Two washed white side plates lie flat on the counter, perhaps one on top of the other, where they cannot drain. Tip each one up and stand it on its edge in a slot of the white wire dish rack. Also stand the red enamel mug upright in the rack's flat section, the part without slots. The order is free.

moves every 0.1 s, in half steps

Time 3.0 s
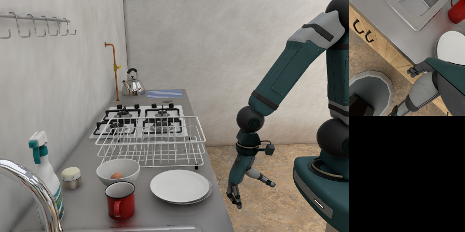C518 R564619428557582502418557497096t515488623i521606624m504606625e614491434

hold
R494486501500500502500
R482464500500500508500
R465444499499500512500
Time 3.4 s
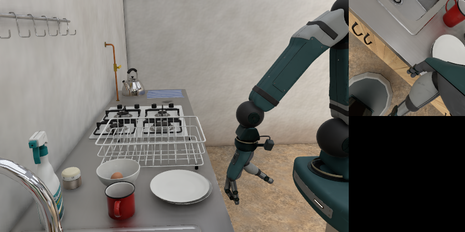C518 R561614428554584502416554496096t515488623i521606624m504606625e617491434

R449434497499500514500
R429434495499500516500
R415442496500500518500
R407452497500500520500
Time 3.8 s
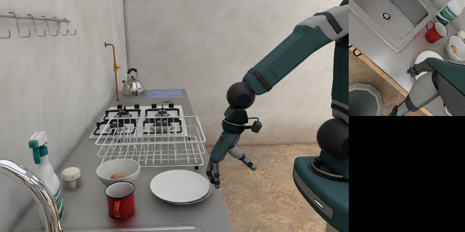C518 R545601427543590502410543496096t515488623i521606624m504606625e621491434

R403460496500500520500
R399466495500500520500
R396470496500500520500
R396476496500500520500
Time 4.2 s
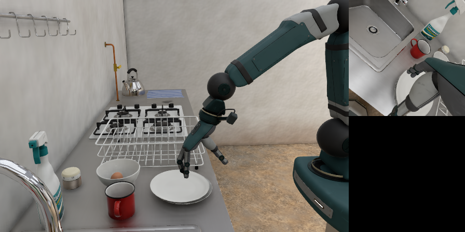C518 R523594426530595501405530496096t515488623i521606624m504606625e613491434

R395480496500500520500
R395484496500500520500
R395488496500500520500
R395492496500500520500
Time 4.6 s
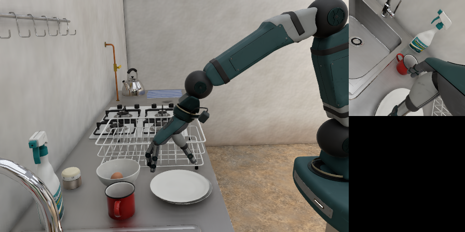C518 R500591425516599501401516495096t515488623i521606624m504606625e600494433

R395494496500500520500
R395500496500500520500
R395508496498500518500
R403516496499500514500
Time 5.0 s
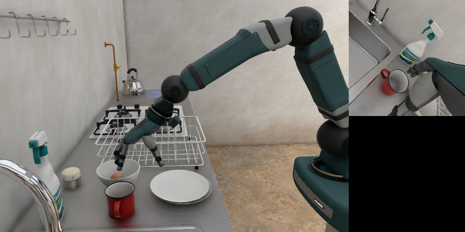C518 R477591423504600500400504495096t515488623i521606624m504606625e585499432

R417522497500500510500
R439524497
R462520498499500504500
R480512500
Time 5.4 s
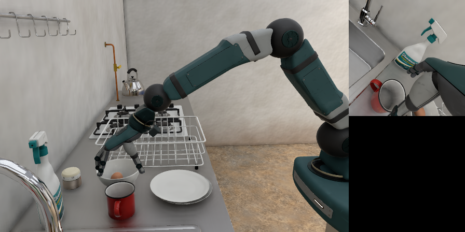C518 R465596423501600500400501495096t515488623i521606624m504606625e574506432

R494506501
hold
hold
R500502500
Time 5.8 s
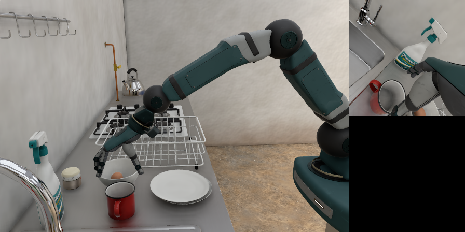C518 R465596423500600500400500495096t515488623i521606624m504606625e573507432

R498514500
R496528501
R494542501
R494548501
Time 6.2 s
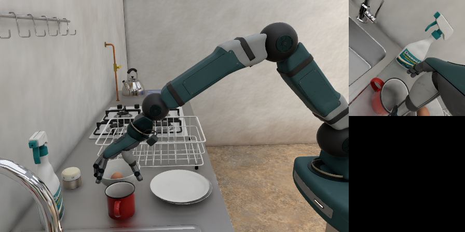C518 R463603423500600500400500495096t515488623i521606624m504606625e571508432

R498548502
R500544502
R500538500
R500530500
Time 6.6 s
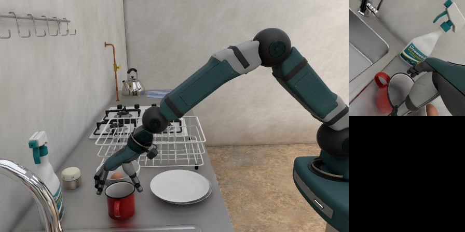C518 R463611423500600500400500495096t515488623i521606624m504606625e567512432

R500520500
R500512500
R500506500
hold
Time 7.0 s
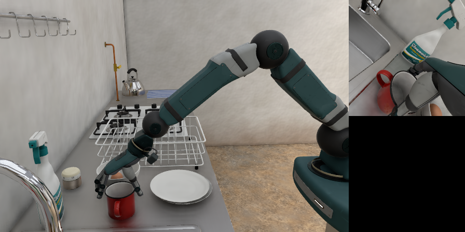C518 R463614423500600500400500495096t515488623i521606624m504606625e566513431

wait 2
Rt500511501i500489501m500488500
hold
Rt500513501i500487501m500488500
Rt500506500i500489500m500488500
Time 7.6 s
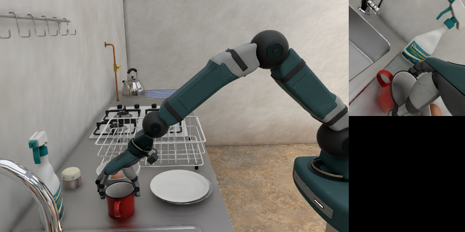C518 R463614423500600500400500495082t515498624i521595625m504595625e566513431

Rt500503501i500499501m500501500
Rt500509502i500497501m500501500
Rt500517502i500495501m500501500
Ri499491501m500497500
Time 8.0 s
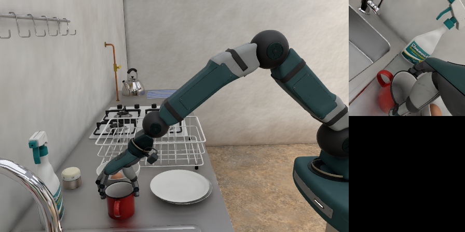C518 R463614423500600500400500495079t515500625i522595626m504594625e566513431

Ri499489501m500495500
hold
Ri499489501
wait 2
R500484502500500500500
R502468502
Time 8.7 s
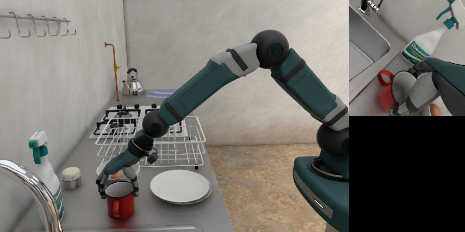C518 R463613423500600500400500495077t515501625i521594626m504593626e566512431

R506448509500502500500
R512434519500504500500
R520424533500506500500
R527426547500508500500
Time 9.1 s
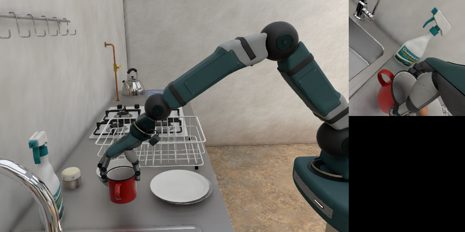C518 R466600427500600500400500498077t515501625i521594626m504593626e573507433

R536434563500512500500
R540442572500514500500
R547450579500514498500
R548458582500516498500
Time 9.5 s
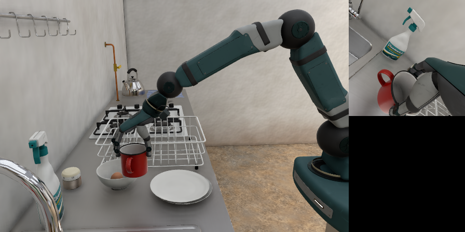C518 R474587441500600500400500507077t515502625i521594626m504593626e584500437

R547464586500518500500
R549470588500518500500
R550474590500518498500
R550476590500518498500
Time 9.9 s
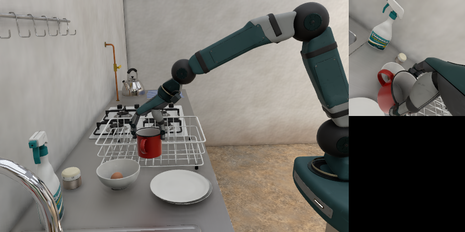C518 R484581459500600500402500521077t515502625i521594626m504593626e594496440

R552478591500520500500
R554482593500520500500
R554486593500520500500
R552490593500520500500
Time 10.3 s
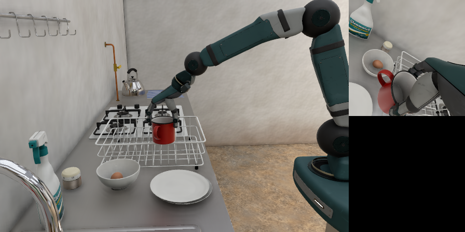C518 R495577477500600500406500535077t515502625i521594626m504593626e601494442

R552496593500522498500
R552502593500522498500
R548508584502518500500
R540512570502516500500
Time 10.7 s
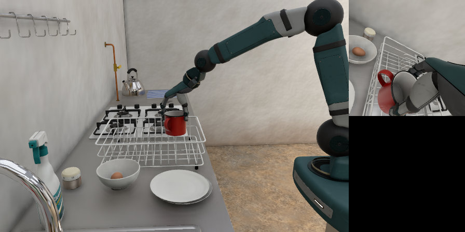C518 R505578496500600500413500549077t515502625i521594626m504593626e604493445

R530512549500512500500
R520512533500508498500
R511506517
hold
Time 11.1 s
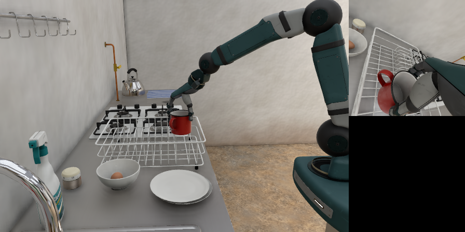C518 R509580503500600500416500554077t515502625i521594626m504593626e604494446

R502498502
hold
hold
hold
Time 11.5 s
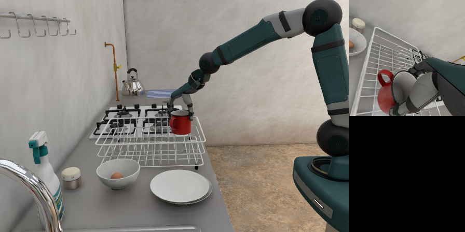C518 R509580503500600500416500554077t515502625i521594626m504593626e604494446

R500524502
R499550504
R497570503
R497578503
